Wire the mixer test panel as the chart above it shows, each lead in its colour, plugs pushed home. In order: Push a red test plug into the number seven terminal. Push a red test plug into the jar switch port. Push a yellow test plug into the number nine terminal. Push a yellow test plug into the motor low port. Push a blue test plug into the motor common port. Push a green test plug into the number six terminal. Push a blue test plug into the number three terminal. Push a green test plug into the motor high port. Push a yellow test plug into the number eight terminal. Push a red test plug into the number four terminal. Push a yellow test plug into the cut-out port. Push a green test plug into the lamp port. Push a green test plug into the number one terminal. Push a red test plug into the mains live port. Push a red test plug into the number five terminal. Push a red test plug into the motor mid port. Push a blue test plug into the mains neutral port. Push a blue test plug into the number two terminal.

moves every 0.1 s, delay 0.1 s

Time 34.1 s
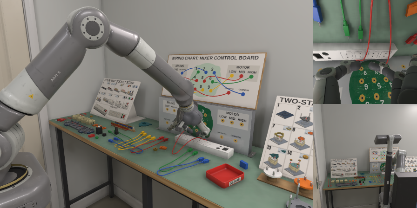C513 R544590477530584546425490566019t500477658i530625657m500520660r470625657e454481396

R500503502501500500500
R499499500
hold
R501500500
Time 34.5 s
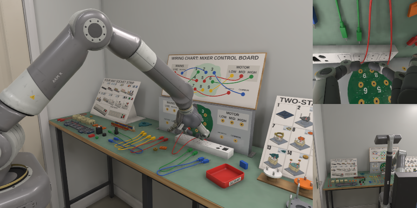C513 R544590477530583547426489566019t500477658i530625657m500520660r470625657e455481396

R503504502501500501500
R505508503502500502500
R506509504502500503500
R505507503502500503500
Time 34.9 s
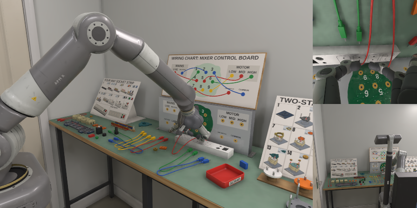C513 R546593479527583549426485566019t500477658i530625657m500520660r470625657e458484396

R502504502
hold
hold
hold
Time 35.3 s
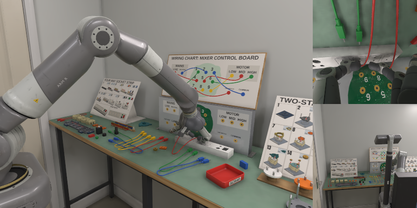C513 R547594479526583549426484565019t500477658i530625657m500520660r470625657e460486396

Rt500505500m500496500
Rm500495500
R500500500t500505500m500495500
Rt500504500m500495500
Rt500503500m500495500
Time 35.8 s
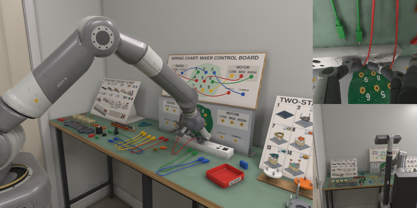C513 R547594479526583549426484565010t500482658i530625657m500515660r470625657e460486396

Rt500503500m500495500
Rt500504500m500495500
Rt500504500m500495500
Rt500505500m500495500
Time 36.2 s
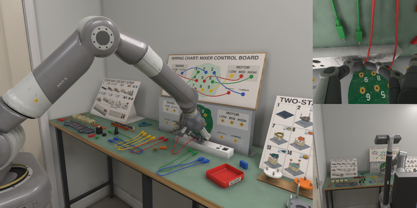C513 R547594479526583549426484565000t500486658i530625657m500508660r470625657e460486396

Rt500505500m500495500
Rt500505500m500495500
Rt500506499
Rt500503497i500499501m500495497r500499501
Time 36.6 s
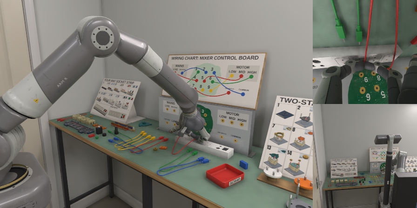C513 R547594479526583549426484565000t500488660i530625657m500507662r470625657e460486396

Rt500506495i500496503m500490494r500494505
Rt500508494i500492507m500487492r500493506
Ri500493506m500487492r500492506
R500499500i500492506r500492506
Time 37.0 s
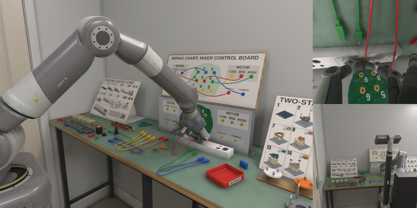C513 R547594479526583549426484565000t500488660i530620661m500507662r470619661e460486396

R499493498i500492506r500492506
R497487496i500492506r500492505
R494482492500499500500i500492505r500492505e489488495
R492482488500497500500r500492505e489487491
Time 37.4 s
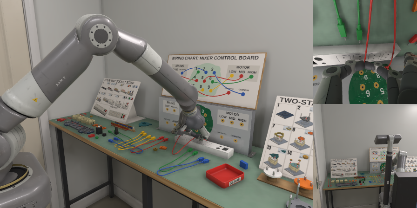C513 R546590478526583549426484565000t500488660i530611668m500507662r470609668e457483394

R491485483500495500500i500497502r500492505
R489492479500495501500i500495503r500492505
R490501479500495500500r500492504
R490509482500494500500i500497501
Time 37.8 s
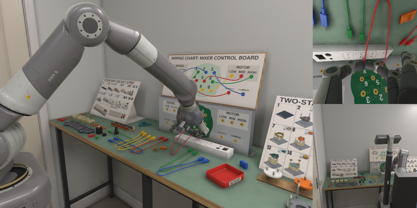C513 R541586469523583551421485559000t500488660i530603673m500507662r470599675e454478387

R493515487i500498501
R497517493500498501500i500498501r500498501
R499511498i500496502
R499504500i500497501
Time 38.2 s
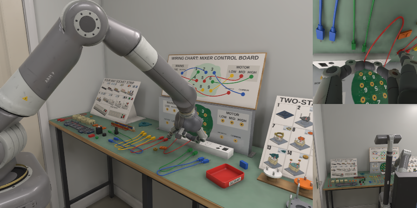C513 R539591465520583552419484556000t500488660i530601674m500507662r470595676e456480383

hold
R500500500i500498501
Ri500497501
hold
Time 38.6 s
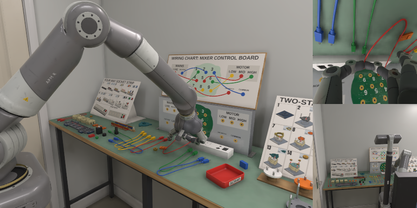C513 R539592465520583552419484556000t500488660i530597675m500507662r470595676e457480383

hold
R500503500i500499500
R500506500
R500507500
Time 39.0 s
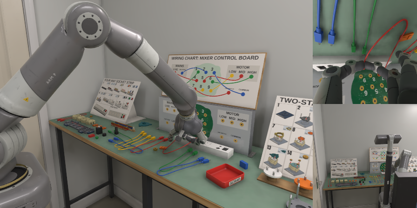C513 R539593465520583552419484556000t500488660i530594676m500507662r470595676e457480383

R500506500
R500504500
hold
hold
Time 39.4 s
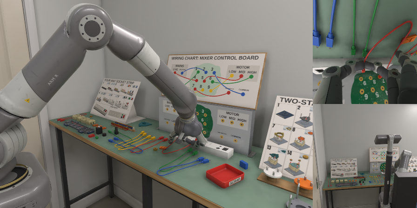C513 R539595465520583552419484556000t500488660i530594676m500507662r470595676e458481383

hold
Rt500507495i500503499m500489493r500502499
Rt500501497i500513494m500497496r500513493
Rt500494498i500518490m500507498r500517491
Rt500491499i500521487m500512499r500521487
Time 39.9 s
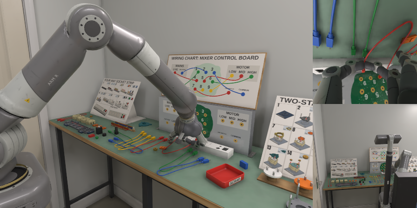C513 R539595465520583552419484556000t500487658i530605671m500508660r470605671e458481383

Rt500491500i500517488m500512500r500516489
Ri500513490m500507500r500511491
Rt500498500r500508493
Rr500504496
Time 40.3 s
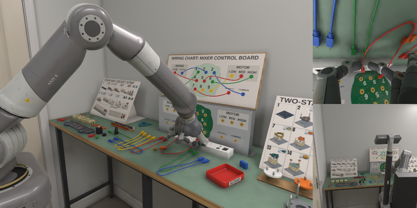C513 R539595465520583552419484556016t500479658i530622659m500518660r470621661e458481383

Rr500505496
Ri500501499r500504496
hold
Rr500501499
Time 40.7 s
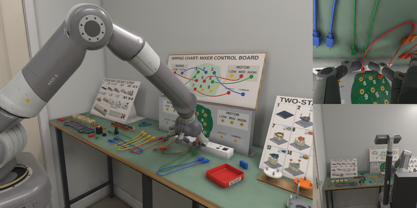C513 R539595465520583552419484556016t500479658i530624657m500519660r470624658e458481383

R500496500
R501490501
R502485502500501500500
R503484504500503500500
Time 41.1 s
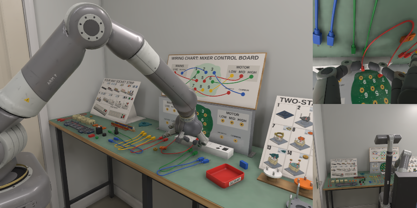C513 R539591466520583552419484557016t500479658i530625657m500519660r470625657e456480383

R504485507500504500500
R506487508500504500500
R505490506500503500500
R503495503500502500500
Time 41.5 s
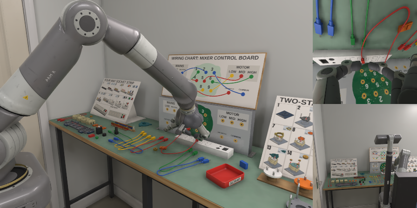C513 R541586468523583551422484561016t500479658i530625657m500519660r470625657e454478387

R501499501
hold
hold
R503504503500496499500
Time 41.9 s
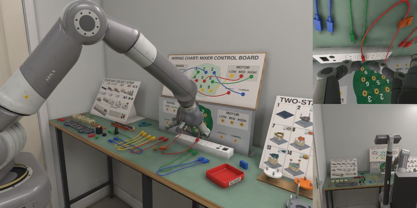C513 R542585469523583551423484562016t500479658i530625657m500519660r470625657e454478387

R507508507500493499500
R509512508500493500500
R508513508500495500500
R506514507501497500500
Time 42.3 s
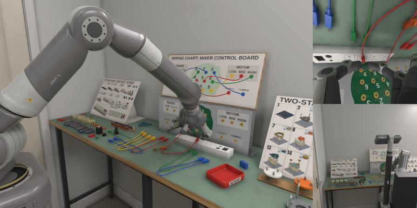C513 R544589472519583552418485554016t500479658i530625657m500519660r470625657e460484388

R504514506
R503511505
R502506505
hold
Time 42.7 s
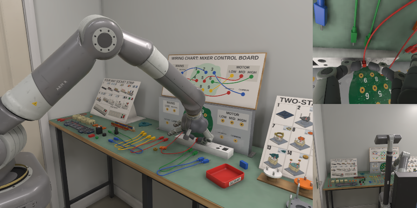C513 R546595474518583553416484553016t500479658i530625657m500519660r470625657e464488389

R501501500
hold
hold
Rt500504500m500496500
Rt500505500
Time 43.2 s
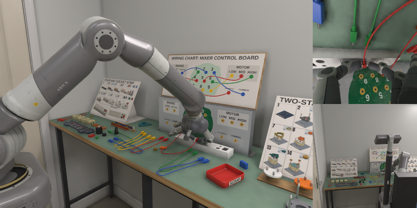C513 R547595475518583553417484553013t500481658i530625657m500517660r470625657e464488389

Rm500496500
Rt500504500m500495500
Rt500504500
Rt500501500m500500501
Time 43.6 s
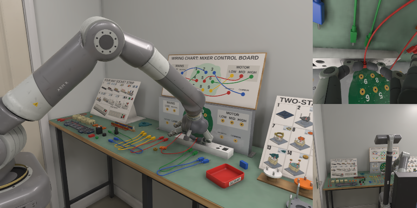C513 R546595475518583553417484553006t500484658i530625657m500514660r470625657e464488389

Rt500501498i500498502m500496497r500498502
Ri500495504m500495497r500496504
Rt500503498m500494497
Ri500496503
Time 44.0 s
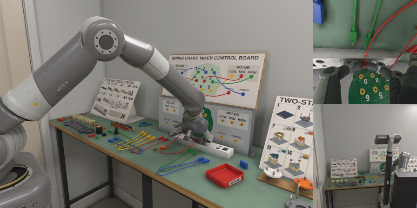C513 R546595475518583553417484553005t500484658i530620661m500513659r470622660e464488389

Rt500504498i500495504m500494498r500498502
Ri500495504m500493497r500498502
R500499500t500505497i500494504m500492496r500497502
R500496500i500495503
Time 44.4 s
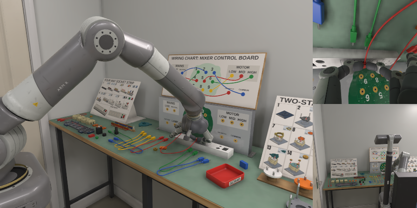C513 R546595475518583553417484553005t500484658i530614665m500513660r470618663e464488389

R500491499t500506497i500496503m500491495r500498501
R499484498m500490495r500495504e491491503
R499478495t500507496i500497502m500489494r500493505e489489502
R501475493e490490497
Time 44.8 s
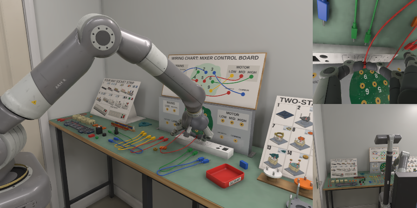C513 R546588474518582553417484553005t500484658i530611668m500512660r470614666e461484389

R506474488t500508495i500497502m500488493e492492494
R507477488t500509495i500498502m500487493r500496502e494494494
R505483491i500497502m500486493r500496502e496496496
R503491496t500510495i500497502m500486492r500496502e499498498
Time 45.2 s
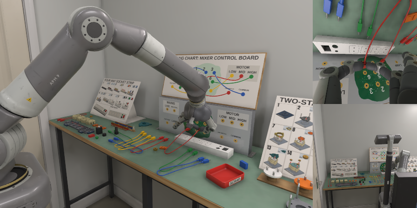C513 R549579469518582553417484553005t500485658i530608670m500512660r470608669e458481387

Rt500510494m500485491r500497502e500499499
Ri500497501m500484491r500497502
hold
Rt500511493i500509494m500483490r500508495
Ri500513492r500513492
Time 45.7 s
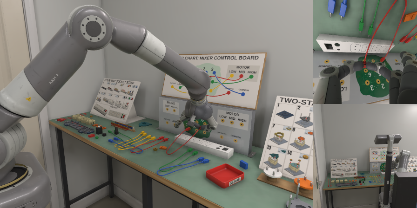C513 R549578469518583553417484553004t500485658i530604672m500512660r470604671e458481387

Ri500513491r500513491
Ri500512491r500512491
Ri500511491r500509492
Rr500508493
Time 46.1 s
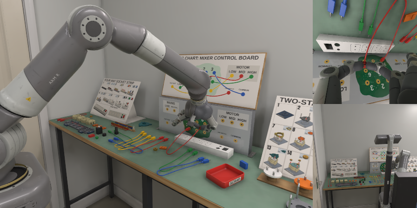C513 R549578469518583553417484553004t500485658i530623659m500512660r470623659e458481387

Rr500504496
hold
hold
hold
R505505492499501499500
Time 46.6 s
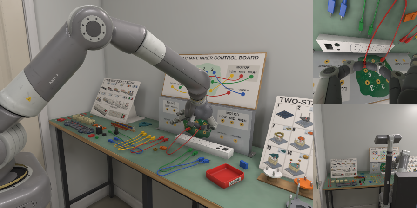C513 R549578469519583553417485553004t500485658i530626656m500512660r470624658e458481387

R510510482498503498500
R516515473497505497500
R521518471497505497500
R525520487498504497500
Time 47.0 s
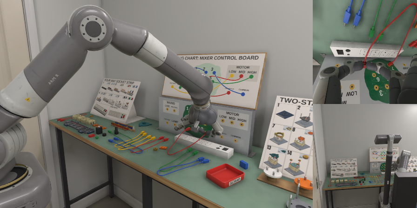C513 R556584459525584549419490558004t500485658i530626656m500512660r470624658e460483385

R527520505498503498500
R523514516
R516506516
R508500509
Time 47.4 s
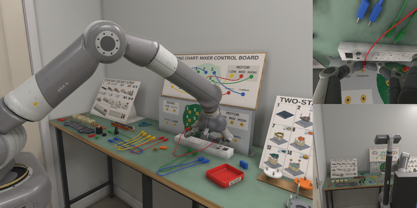C513 R566590463527584547421492560004t500485658i530626656m500512660r470624658e467491390

R502499503
R500499501
hold
hold
R501499501500500499500
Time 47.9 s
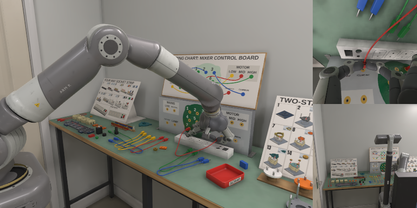C513 R567590463527584547421492560004t500485658i530626656m500512660r470624658e467492391

R502499502501501499500
R502499503
R503500503
R503500504
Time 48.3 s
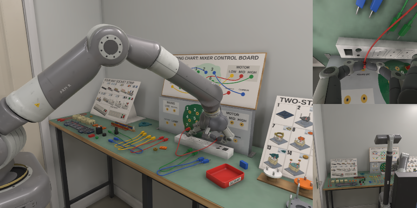C513 R567590464528583547421492561004t500485658i530626656m500512660r470624658e467492391

R503500504
R504500504
R504500504
R502500503
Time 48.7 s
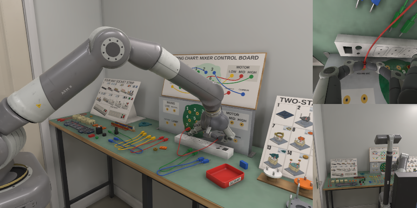C513 R569590466528584547421492561004t500485658i530626656m500512660r470624658e468494392

hold
hold
R503500504
R505501506
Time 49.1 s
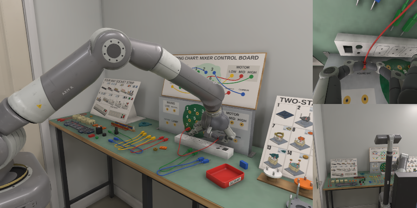C513 R570590467528584547421492561004t500485658i530626656m500512660r470624658e469494393

R506502507
R507501509
R506501508
Rr500504496
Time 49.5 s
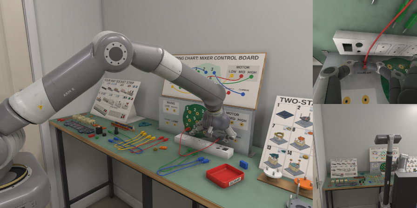C513 R571590468528584547421492561005t500485658i530626656m500513660r470624658e470496394

hold
hold
R501500501t500505497m500491495r500502498
R499499499t500501500m500499500r500499501
R498498498t500498500m500501500
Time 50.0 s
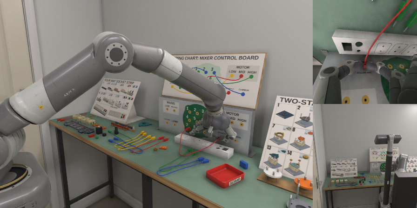C513 R571590468528583547421492561005t500485658i530626656m500513660r470625657e470496394

R497497497t500497500m500503500
R495491494t500495500m500505500
R490485490i500499500
R480483485i500499501r500501499
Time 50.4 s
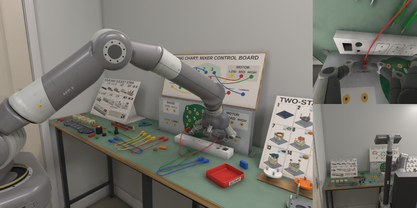C513 R569587466529583547421492561011t500482658i530626656m500516660r470624658e467491391

R470486482499500501500
R461491487499500502500
R455496496498500502500r500501499
R452499503498500503500
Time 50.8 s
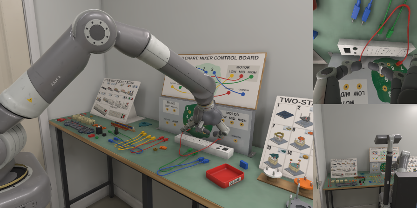C513 R555582460528584546422492561014t500480658i530625656m500518660r470624658e455479386

R451499506498501504500e470479506
R452500506497501504500r500502498
R452500507
R453500507498501503500
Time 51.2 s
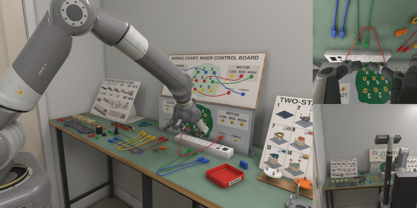C513 R533582462525586543423491563015t500480658i530625657m500518660r470623659e442470388

R453500506498501504500
R452500507498500504500
R453500507498500503500
R453499506498501503500
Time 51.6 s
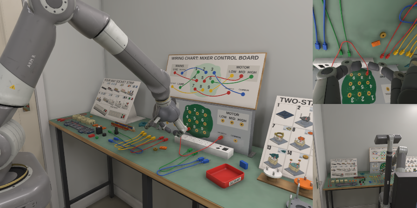C513 R512582465522588541424489564015t500480658i530625657m500518660r470623659e429464388

R452500507497501503500
R453500507497500503500
R453500507498500504500
R453500506
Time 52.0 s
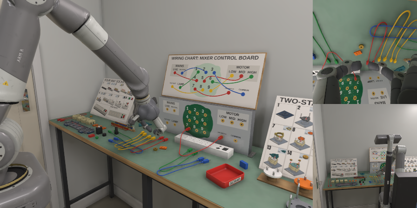C513 R490582468519591538425489565015t500480658i530625657m500518660r470623659e417460387

R453500506498500503500
R453502506498501504500
R455506507498501503500
R461515506498500503500
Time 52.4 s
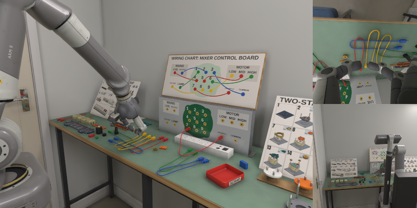C513 R469583470516592536427487567015t500480658i530625657m500518660r470623659e408458385

R468523504
R481524503
R492520501500500501500
R498512500
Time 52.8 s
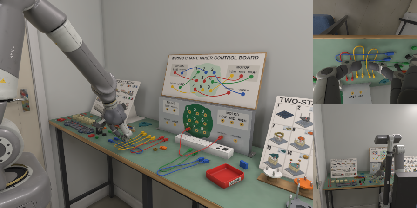C513 R457592472514593534427487567015t500480658i530625657m500518660r470623659e410459389

hold
hold
hold
R499507500
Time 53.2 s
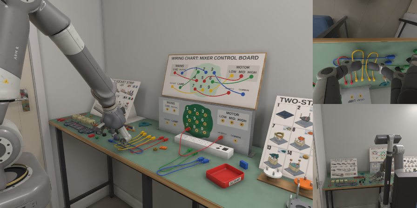C513 R457594472513593534427486567015t500480658i530625657m500518660r470623659e411459389

R498513499
R499516499
R499516498
R499514499
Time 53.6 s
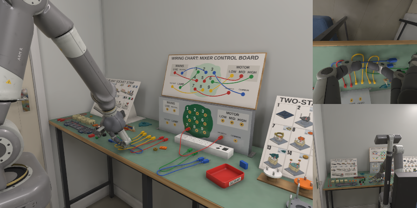C513 R457600472513593534427486567015t500480658i530625657m500518660r470623659e415461393

R500510499
R500505500
hold
hold
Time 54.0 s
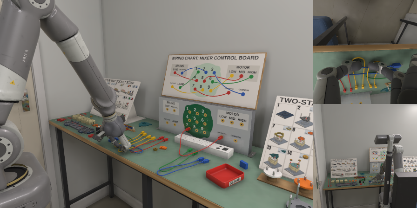C513 R457603471514593534427486567014t500480657i530625657m500518660r470623659e416461394

hold
Rt500505501m500495500r500502498
hold
Rt500504500m500495499
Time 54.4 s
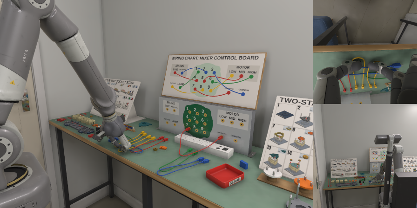C513 R457603471514593534427486567011t500482658i530625657m500516660r470622659e416461394

Rt500504500m500494500
Rt500504500m500495500
Rm500495500
Rt500504500m500495500
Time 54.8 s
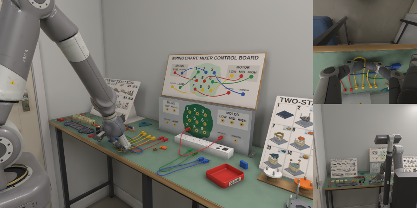C513 R457603471514593534427486567000t500486658i530625657m500509660r470622660e416461394

Rt500504500m500495500
Rt500505500m500495500
R500501500t500505499
Rt500505499
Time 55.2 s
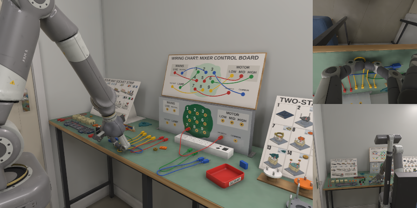C513 R457603471514593534427486567000t500489659i530625657m500507661r470622660e416461394

Rt500506499
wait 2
Rt500503497i500499501m500493496r500502498
Rt500506495i500495504m500489493r500498501
R500499500t500508494i500492507m500485491r500494505
R500493500499500501500i500493506r500493506
